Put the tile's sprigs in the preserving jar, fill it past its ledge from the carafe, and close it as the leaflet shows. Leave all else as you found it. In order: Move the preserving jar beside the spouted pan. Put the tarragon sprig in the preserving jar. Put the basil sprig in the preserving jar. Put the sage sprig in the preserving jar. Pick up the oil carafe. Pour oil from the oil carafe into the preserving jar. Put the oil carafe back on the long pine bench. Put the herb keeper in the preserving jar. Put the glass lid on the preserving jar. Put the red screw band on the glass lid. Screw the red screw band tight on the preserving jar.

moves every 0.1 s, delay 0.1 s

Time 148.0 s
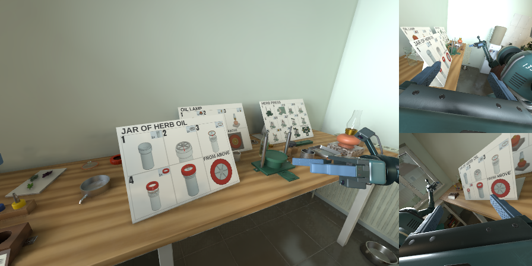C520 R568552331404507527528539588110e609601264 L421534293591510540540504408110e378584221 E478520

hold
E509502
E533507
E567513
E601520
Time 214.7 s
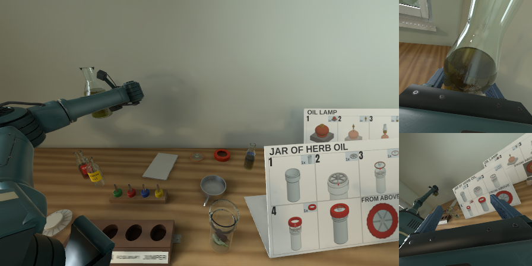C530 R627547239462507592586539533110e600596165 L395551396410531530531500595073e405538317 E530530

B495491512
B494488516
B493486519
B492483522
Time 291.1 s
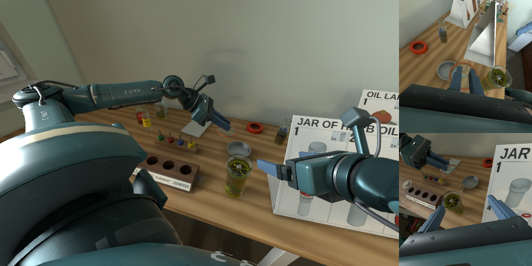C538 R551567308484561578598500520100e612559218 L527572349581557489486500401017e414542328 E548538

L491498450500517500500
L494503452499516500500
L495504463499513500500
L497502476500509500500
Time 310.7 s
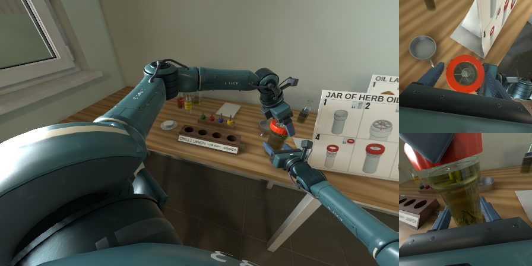C538 R583608368490517598599500510062e585573244 L583583365557582508514500401096e478535349 E548538

hold
L500500500500500503500
L499501500499500506500
L500501500499500511500
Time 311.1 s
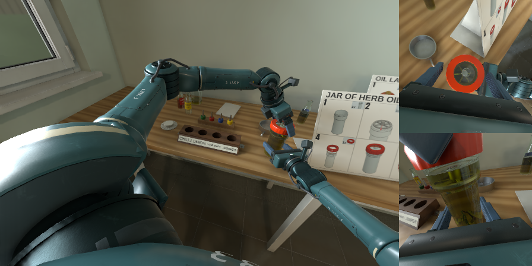C538 R583608368490517598599500510062e585573244 L583583365555583507513500401100e479534349 E548538

L499502500498500515500
L499501500498500517500
L498501501498500518500
L499500500498500518500
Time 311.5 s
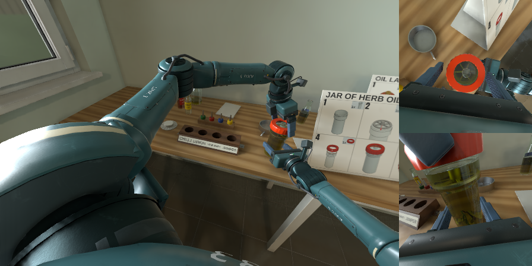C538 R583608368490517598599500510062e585573244 L583584365536593505513500401100e488532347 E548538

L499500500497500518500
L499500500498500518500
L499500500498500516500
L499500499499500512500
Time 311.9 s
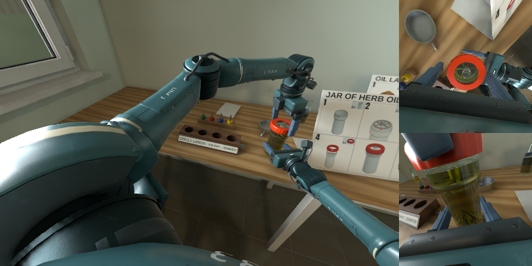C538 R583608368490517598599500510062e585573244 L582583365510599501513500401100e504530340 E548538

L499500500499500508500
L499500500500500505500
L500500500
hold
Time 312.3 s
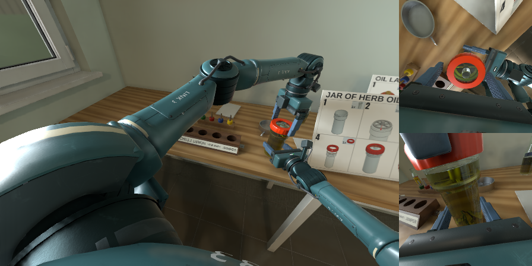C538 R583608368490517598599500510062e585573244 L582583365500600500513500401100e513530334 E548538

hold
L500500501500478499500
L500500501500456499500
L500500500500447500500
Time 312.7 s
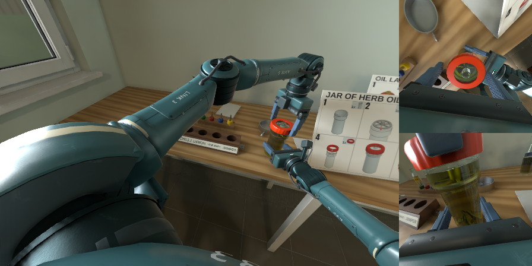C538 R583608368490517598599500510062e585573244 L582583365500600500534500406100e513530334 E548538

L500500499500447501500
L500499499500446500500
L500499500501445500500
L500500501500447500500
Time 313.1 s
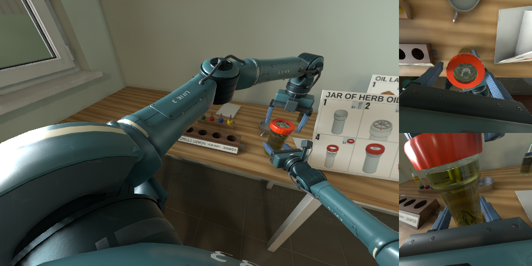C538 R583608368490517598599500510062e585573244 L582583365500600500586500448100e513530334 E548538

L500501500500446500500e502496499
L500501500500446500500
L500500499500446500500
L500500500500446500500
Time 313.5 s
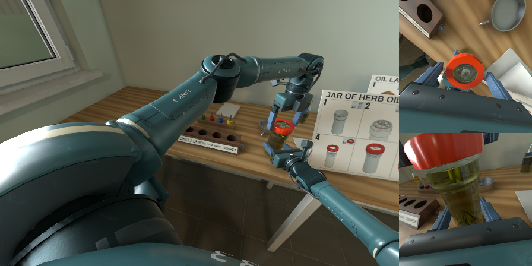C538 R583608368490517598599500510062e585573244 L582583365500600500594500533100e513529334 E548538

L500499500500446500500
L500499500500446500500
L500500500500446500500
L500501500500446501500
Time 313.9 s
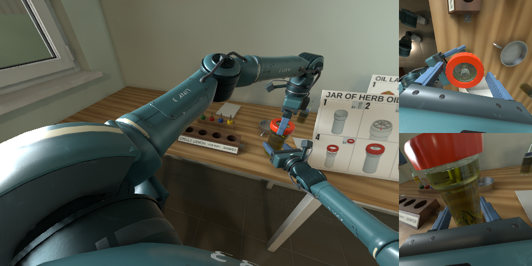C538 R583608368490517598599500510062e585573244 L582583365500600500543500590100e513528334 E548538

L500500500500450500500
L500500500500468500500
hold
hold
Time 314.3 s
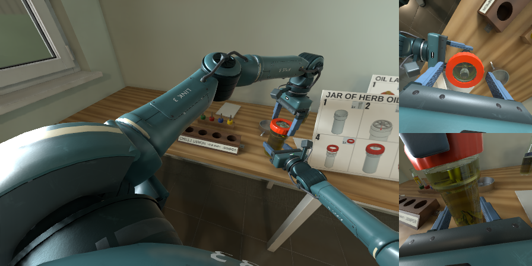C538 R583608368490517598599500510062e585573244 L582583365500600500487500599100e513527334 E548538

L500500500500500500472
hold
hold
hold
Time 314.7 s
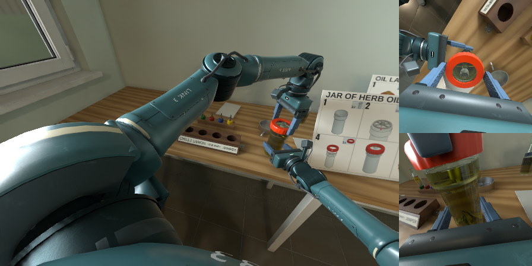C538 R583608368490517598599500510062e585573244 L582583365500600500487500599084e514528333 E548538

L500500501
hold
L500500501500504500500
L500500501500522500500
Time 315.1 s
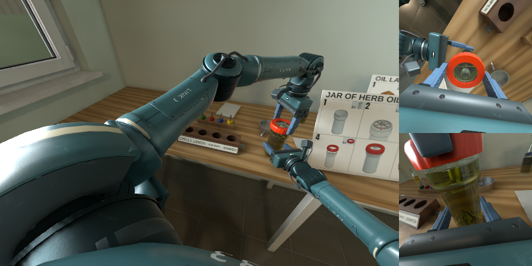C538 R583608368490518598599500510062e585573244 L582583364500600500487500599081e514528333 E548538

L500500501500541500500
L500501501500551500500
L500501501500553500500
L500501501500554500500
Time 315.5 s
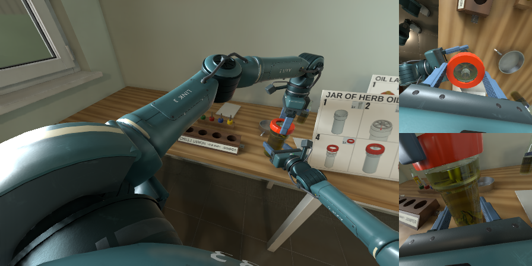C538 R583608368490518598599500510062e585573244 L582583365500600499535501594081e514528333 E548538

L500501501500554500500
L500501501500554500500
L500501501500553500500
L500501501500554500500
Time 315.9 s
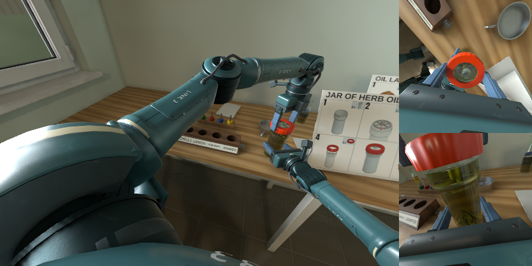C538 R583608368490518598600500510062e585573244 L582584365500600500594500533081e514529334 E548538

L499501501500554500500
L499501501500554500500
L500501501500554500500
L500501501500553500500
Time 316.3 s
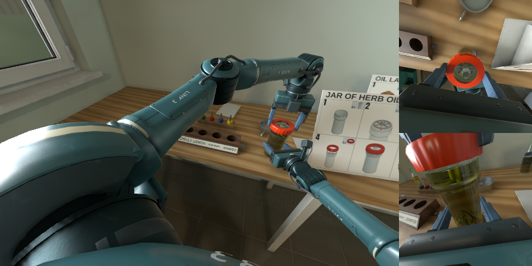C538 R583608368490518598600500510062e585573244 L582584365500600500590500457081e513530334 E548538

L500501501500554500500
L500501501500554500500
L500501501500554500500
L500501501500553500500e500497499
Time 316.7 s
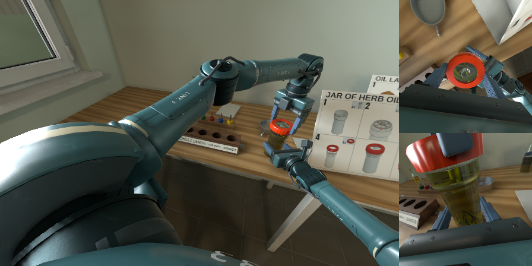C538 R583608368490518598600500510062e585573244 L582584365500600500533500406081e513531334 E548538

L500501501500553500500
L500501501500554500500
L500501501500553500500
L500501501500554500500
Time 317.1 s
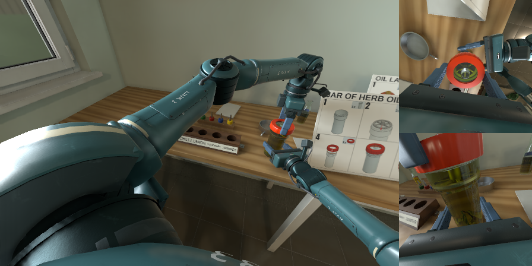C538 R583608368490518598600500510062e585573244 L582584365500600500458500409081e513530334 E548538

L500501500500554500500
L500501501500554500500
L500501501500553500500
L500501501500553500500
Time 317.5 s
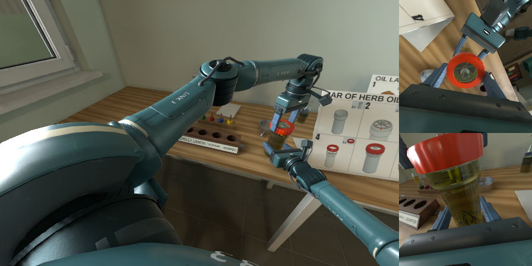C538 R583608368490518598600500510062e585573244 L582584365501600500406500465081e513531335 E548538

L500501500500554500500
L500501500500554500500
L500501501500554500500
L500501501500554500500
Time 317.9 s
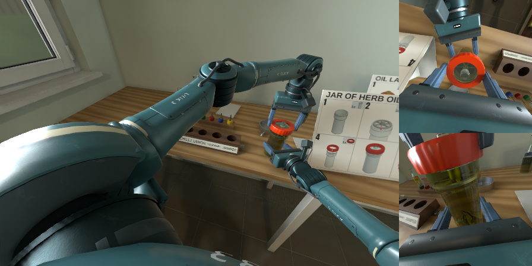C538 R583608368490517598600500510062e585573244 L582584365500600500409501542081e513532335 E548538

L500501501500549500516
L500501500501532500500
L500500499
L500499500500502500500
